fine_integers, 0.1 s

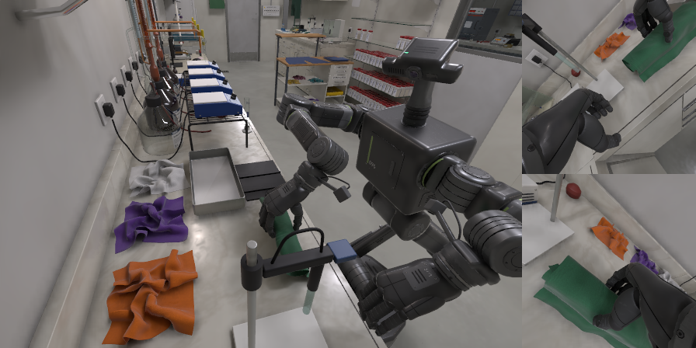R 505 156 69, 2 0 -100, 100 4 2, 46, tips 17 2 124, 21 64 126, 4 62 126, -12 60 122, -28 58 109. L 383 395 83, 1 -1 -100, -99 16 -1, 44, tips 15 -17 124, 21 -77 126, 4 -77 126, -12 -77 122, -28 -80 109. Base. Camera 675 561 547, -23 -79 -57, -96 26 2
50511,15641,6918,21638,22555,190,4626,1691,220,12423,2074,6446,12588,394,6247,12600,-1240,6041,12177,-2782,5802,10917,38295,39524,8265,-20298,23917,-224,4447,1516,-1725,12447,2124,-7677,12565,400,-7667,12571,-1209,-7691,12189,-2799,-7966,10919,0,0,0

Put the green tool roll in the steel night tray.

50548,15526,7948,21511,22631,262,3151,1629,2928,12217,2093,5170,12198,444,5500,12303,-1232,5717,12098,-2781,5804,10915,38291,39537,8265,-20300,23914,-227,4424,1543,-1740,12447,2121,-7628,12565,404,-7649,12567,-1204,-7621,12191,-2791,-7931,10917,-6,-3,1
